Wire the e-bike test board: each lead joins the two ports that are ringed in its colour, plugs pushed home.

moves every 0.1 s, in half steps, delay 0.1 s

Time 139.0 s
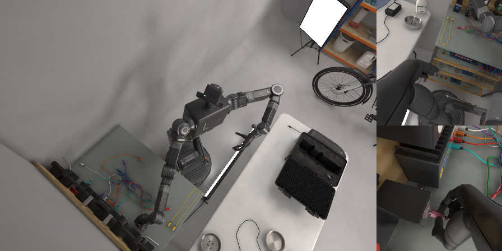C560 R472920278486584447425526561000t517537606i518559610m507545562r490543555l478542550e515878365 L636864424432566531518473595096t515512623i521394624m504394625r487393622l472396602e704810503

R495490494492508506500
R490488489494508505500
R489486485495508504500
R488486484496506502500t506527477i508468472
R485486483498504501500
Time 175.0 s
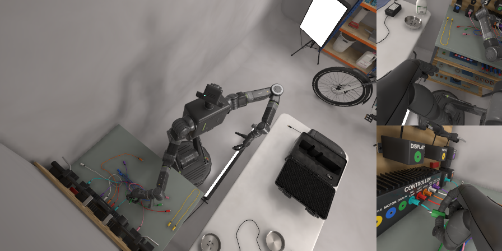C560 R451911319444577470420460544000t517537605i518559608m507545562r490543556l478542551e516902401 L636864424432566531517473595096t515512623i521394624m504394625r487393622l472396602e704810503

R450528455504526503500
R456526459
R467524467
R477518475500500500500
R487508486
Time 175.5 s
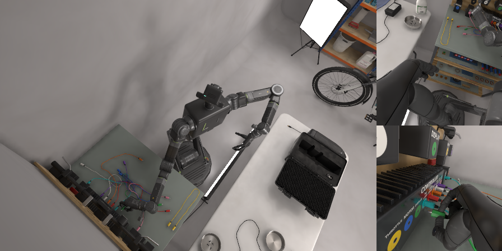C560 R440918309439577480429458556000t517537605i518559608m507545562r490543556l478542551e513891380 L636864424432566531517473595096t515512623i521394624m504394625r487393622l472396602e704810503

hold
hold
hold
R501500502
hold
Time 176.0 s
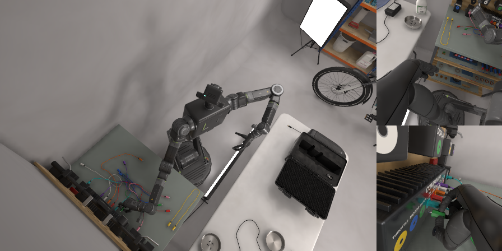C560 R439919308439577480429457556000t517537605i518559608m507545562r490543556l478542551e511889378 L636864424432566531518473595096t515512623i521394624m504394625r487393622l472396602e704810503

R502500499502502499500
R499502494503508496500
R498502490505510496500
R496500491503508496500
R497498493
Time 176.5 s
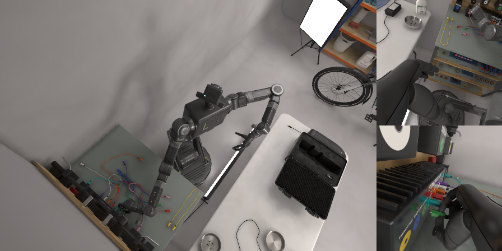C560 R439920307440578485431458558000t517537605i518559608m507545562r490543556l478542551e511886374 L636864424432566531518473595096t515512623i521394624m504394625r487393622l472396602e704810503

R496498495
R496498495
R496498497
R496496495
R497496495
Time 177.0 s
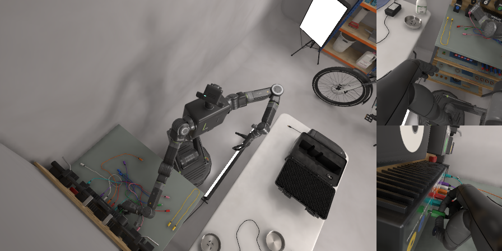C560 R437920306440579486431458559000t517537605i518559608m507545562r490543556l478542551e510883371 L636864424432566531518473595096t515512623i521394624m504394625r487393622l472396602e704810503

R497498495
R497498495
hold
hold
hold
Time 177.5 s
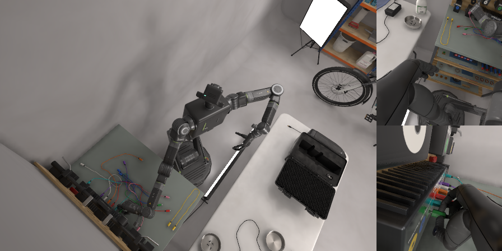C560 R437920305440579486431458559000t516538605i518560608m507545562r490543556l478542551e510883370 L636864424432566531518473595096t515512623i521394624m504394625r487393622l472396602e704810503

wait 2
R499496494495500504500
R500496491490500507500
R498496486490502507500
R495494480494502505500
R493494477495504504500t507526480i508469475
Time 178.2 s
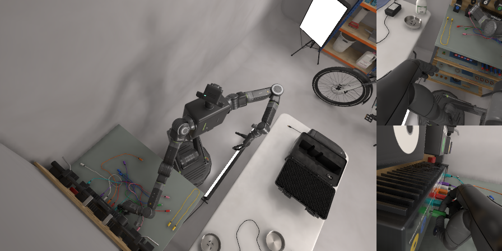C560 R437920305437576483434459562000t515538604i518561608m507545562r490543556l478542551e510883370 L636864425432566531518474595096t515512623i521394624m504394625r487393622l472396602e704810503

R493494477t507526479
R493494477
R492494477498500501500
R492492477
R492492477
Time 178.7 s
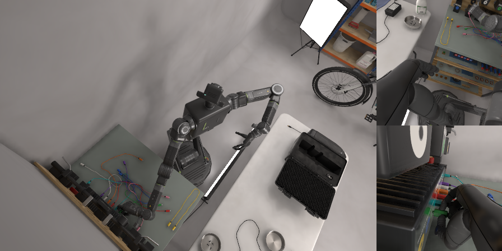C560 R437920303435574484436459565000t514541603i518563608m507545562r490544556l478542551e510877366 L637864425432566531518474595096t515512623i521394624m504394625r487393622l472396602e704810503

hold
hold
Rt509523482i509466474
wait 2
R491492480503492501500
R489492481504490498500
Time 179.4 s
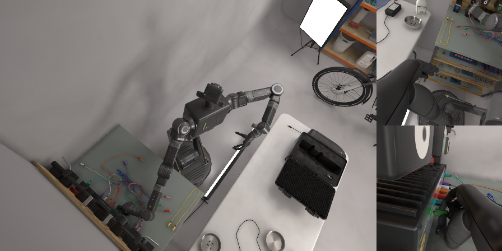C560 R437920303435575484436459565000t513542603i517564608m507545562r490544556l478542551e510876364 L636864425432566531518474595096t515512623i521394624m504394625r487393622l472396602e704810503

R487492482502490499500
R487494482500492500500
hold
R490496483
hold
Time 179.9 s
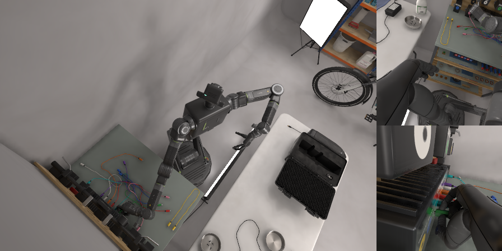C560 R436920302437575482433459562000t514541603i518564608m507545562r490544556l478542551e509879367 L636864425432566531518474595096t515512623i521394624m504394625r487393622l472396602e704810503

hold
hold
R497496495i508467476
R502498499t506516488i506472482m500499503r500499502l500499501
R502500499t504502499i502487494m500498507r500498506l501497503
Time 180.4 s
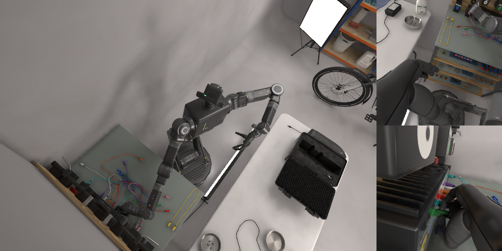C560 R436920302437575481433459562000t514541604i518563608m507545562r490544556l478542551e509879367 L636864425432566531518474595096t515512623i521394624m504394625r487393622l472396602e704810503

R502500499t503491503i500500499m500500508r500496507l501497508
R504498500t503489503i500503499m500501507r500498508
R507498501t502489503m500500506r500499506l500500505
R511496506t501495501i500502500r500500504
R517490512t500499500r500500504
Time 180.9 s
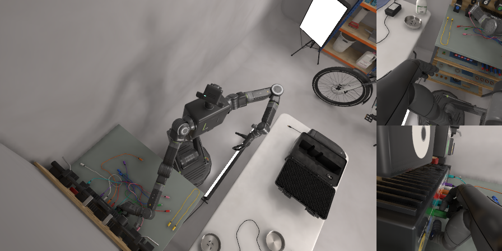C560 R436920302437575481433459561011t518528607i518566608m507544573r490540566l479539559e510881369 L636864424432566531517473595096t515512623i521394624m504394625r487393622l472396602e703810503

R524484524
R529478535i500499500r500501500
R532476540t499501500r500500498
R531478538i500499500
R521486526r500500499
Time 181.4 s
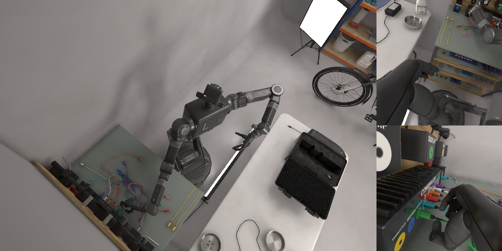C560 R443915309437575481432459561010t518529607i518565608m507543574r490540567l479539559e513889377 L636864424432566531518473595096t515512623i521394624m504394625r487393622l472396602e704810503

hold
hold
hold
hold
hold
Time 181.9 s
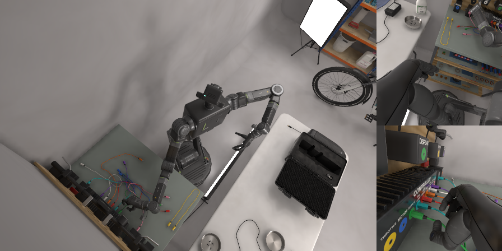C560 R445915312437575481433458561010t517530607i518565608m507543574r490540566l479539559e515892381 L636864424432566531518473595096t515512623i521394624m504394625r487393622l472396602e704810503

R499496503
hold
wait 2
R507484514
R512470534500502500500
R513462556498512496500
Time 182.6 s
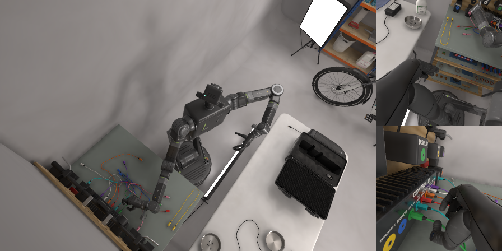C560 R445913313437575481433458561010t517530607i518565608m507543574r490540566l479539559e515893382 L636864424432566531518473595096t515512623i521394624m504394625r487393622l472396602e704810503

R507464572497526495500
R501470577496538491500
R495478580494546492500e531496481
R490482582491554491500e547486463
R487488586490558489500e552476451
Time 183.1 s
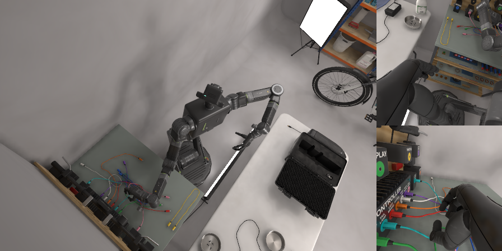C560 R446906330438578493447464577010t517530607i518565608m507543574r490540566l479539559e519895385 L636864424432566531518473595096t515512623i521394624m504394625r487393622l472396602e704810503

R485492586489560490500e542466443
R484498585488560493500e529458440
R480500584488562493500e514450436
R479502583486562493500e498442435
R478508581485562496500e486438436
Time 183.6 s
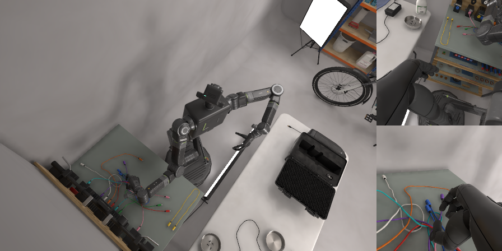C560 R442904353447584515490477597010t517530607i518565608m507543574r490540566l479539559e528887371 L636864424432566531518473595096t515512623i521394624m504394625r487393622l472396602e704810503

R477510579486562498500e470434441
R479514574487562500500e455436450
R478516572485560500500e441446468
R480522567486556502500e437454479
R481524559486554504500e434464491
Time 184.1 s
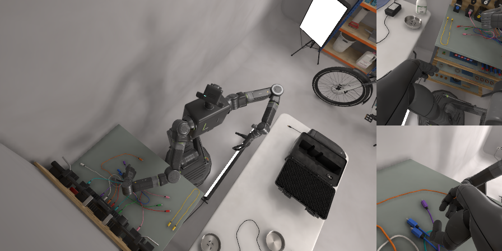C560 R437908373461588528542489590010t517530607i518565608m507543574r490540566l479539559e520872358 L636864424432566531518473595096t515512623i521394624m504394625r487393622l472396602e704810503

R485530549486548504500e439478502
R487530539489540505500e447490509
R492530526495524503500
R497524512498512501500
R503514505
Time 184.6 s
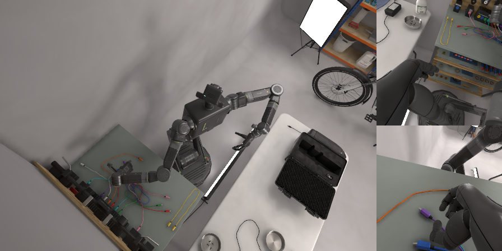C560 R433916385470590533573499569010t517530607i518565608m507543574r490540566l479539559e506867359 L636864424432566531517473595096t515512623i521394624m504394625r487393622l472396602e704810503

hold
R503498501
hold
hold
R497504512498498501500
R494514525498494501500
